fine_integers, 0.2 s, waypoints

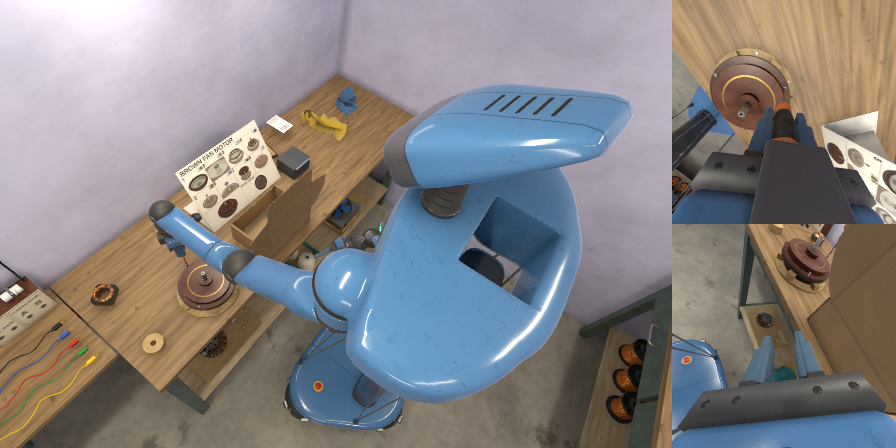R 320 -89 128, 55 63 -55, 81 -26 52, 30. L 704 222 208, 1 0 -100, 87 -49 1, 30. Base. Camera -8 502 1380, 25 -51 -83, -80 -58 11
31952,-8855,12770,-19523,-18578,-14513,3017,70400,22245,20806,27068,15736,150,3046,0,0,0

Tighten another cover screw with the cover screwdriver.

31942,-8858,12768,-19517,-18586,-14510,3017,70415,22101,20871,22226,21975,222,0,5,4,-1
